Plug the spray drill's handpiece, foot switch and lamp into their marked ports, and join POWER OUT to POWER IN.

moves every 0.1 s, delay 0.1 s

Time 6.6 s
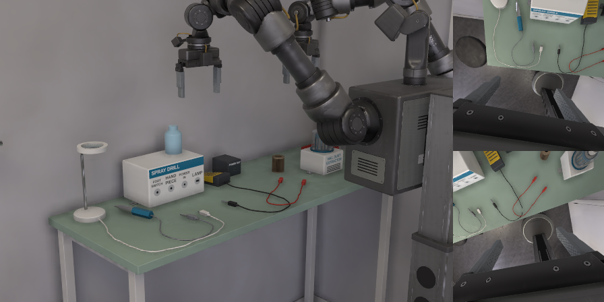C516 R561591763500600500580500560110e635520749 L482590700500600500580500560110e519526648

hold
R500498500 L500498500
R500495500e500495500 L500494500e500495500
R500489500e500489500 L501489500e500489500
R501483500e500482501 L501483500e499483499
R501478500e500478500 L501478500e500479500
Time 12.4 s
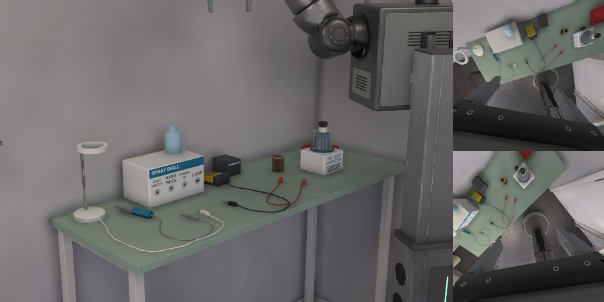C516 R603537787500600500598500521110e664466745 L504537762500600501598500522110e517472700

L493539487503494502500e478512475
L490550483504492502485e470521473
L489557481504492502500
L488560480505492502493
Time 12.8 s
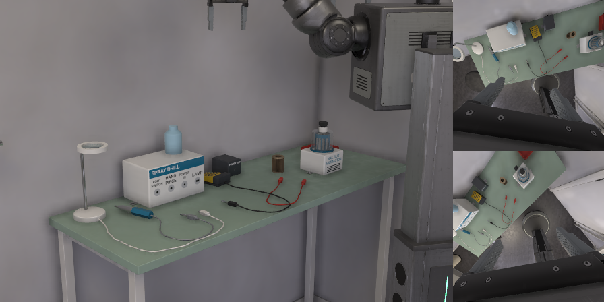C516 R603537787500600500598500521110e664466745 L501555756496600505595502531094e506480690

L488560481505492503500
L489559482504491503493
L490559481504491503500
L490559481504491503493
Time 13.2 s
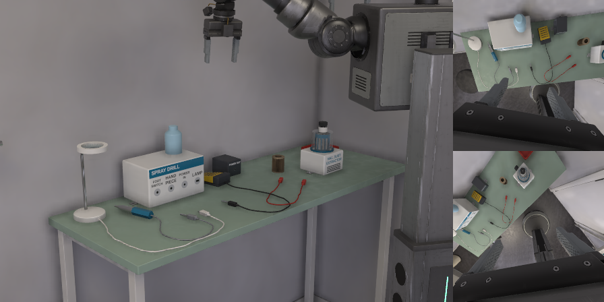C516 R603537787500600500598500521110e664466745 L496579749492599510591503542080e493495683

L489559480505492503500
L488560480505492503494
L488559480504492503500
L489559481504491503493
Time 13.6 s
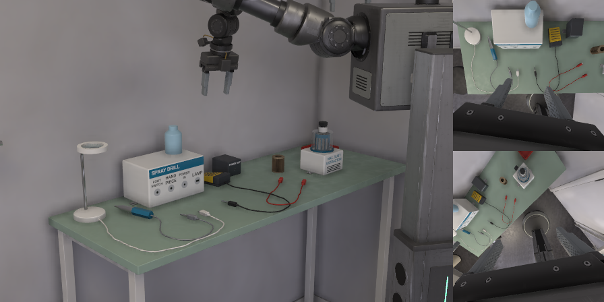C516 R603537787500600500598500521110e664466745 L492603741487598515585504552067e483515677

L489559481504491503500e486552484
L490558481504491503493e491541485
L489558481504492504500e495531488
L489558480505492504494e497526491
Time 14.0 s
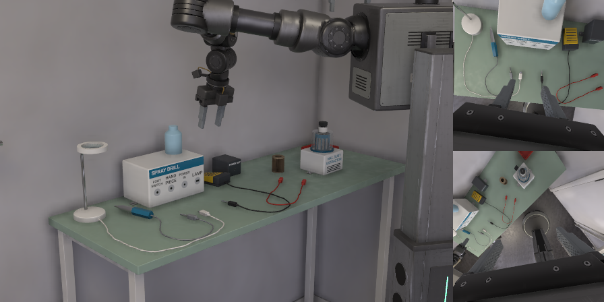C516 R603537787500600500598500521110e664466745 L487627733481596519578504562053e479532671

L488559480505491503500e498523492
L488558480505491503493e498523496
L488560480504491503500
L488558480504492504493
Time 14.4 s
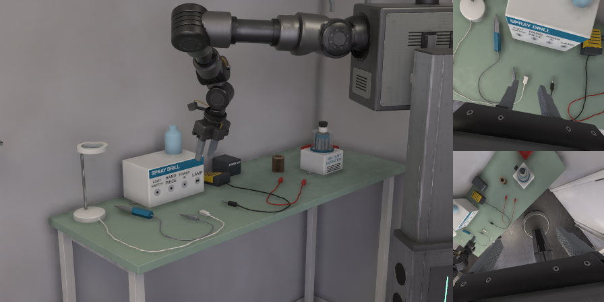C516 R603537787500600500598500521110e664466745 L483651726474594522570502572040e478543669

L488558481505492503500
L488557481505492503496
L489550483504492503500
L492542485503494503500
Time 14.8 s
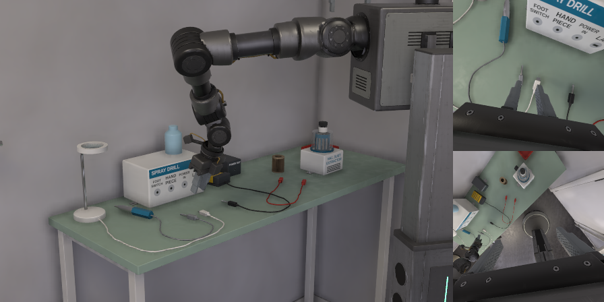C516 R603537787500600500598500521110e664466745 L478674718468592523561501579029e479559665

L494528490502496502500
L497516495502498501500
L499506499
hold
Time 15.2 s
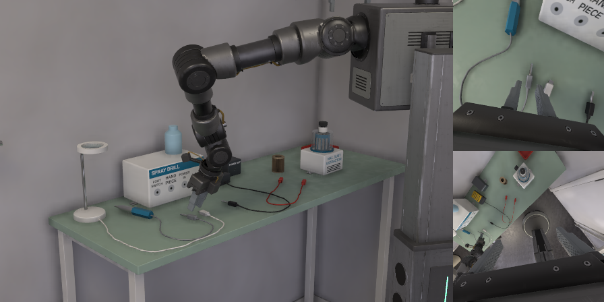C516 R603537787500600500598500521110e664466745 L477682715465591524558500582029e481566663

hold
hold
hold
L498508502500498500500
L496515505500497500500
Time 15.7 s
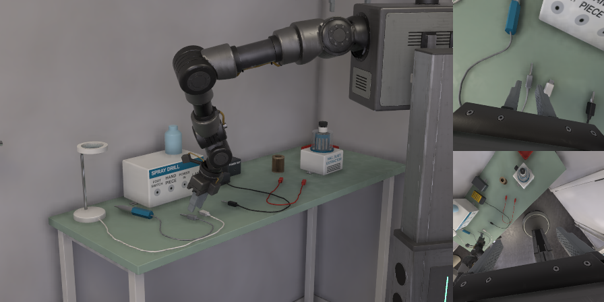C516 R603537787500600500598500521110e664466745 L476683715465591524557500582029e481567663

L495520506500497500500
L495518506500497500500
L497512504
L499505502
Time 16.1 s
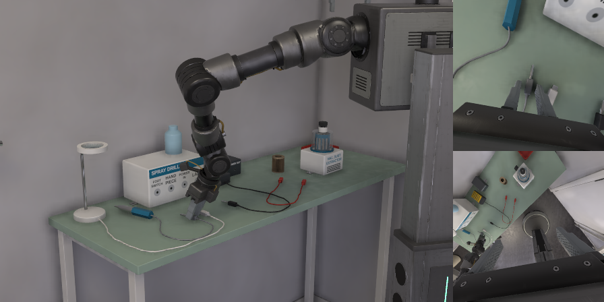C516 R603537787500600500598500521110e664466745 L475690718465591523554500584029e483576663

hold
L501499499500500500471
hold
L500500500
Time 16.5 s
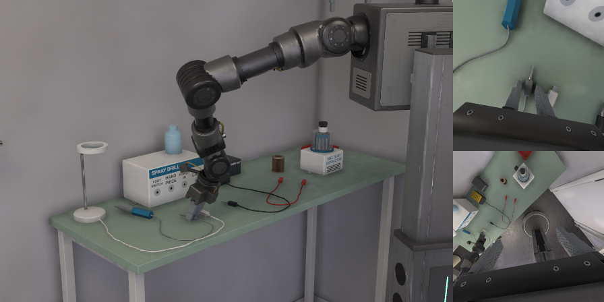C516 R603537787500600500598500521110e664466745 L475690718464591523554500584014e483576663

hold
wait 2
L500492500
L499483502500501500500
L496472511500504500500
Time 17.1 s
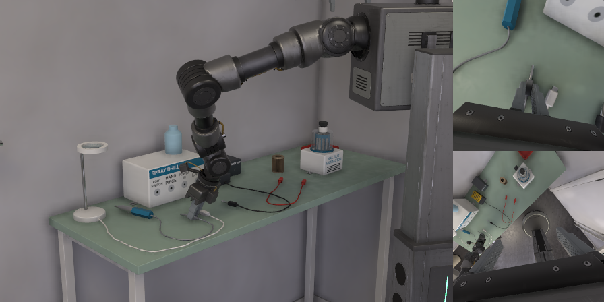C516 R603537787500600500598500521110e664466745 L475688718464591523554500584013e483573663

L494469523500507500500
L490477537500510500500
L488490546500513500500
L488499547500513500500
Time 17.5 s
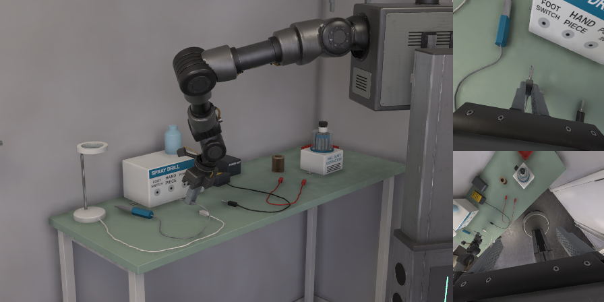C516 R603537787500600500598500521110e664466745 L472678728467591527563500578013e481570667

L489502541500510500500
L493502530500506500500
L497502519500503500500
L499500510
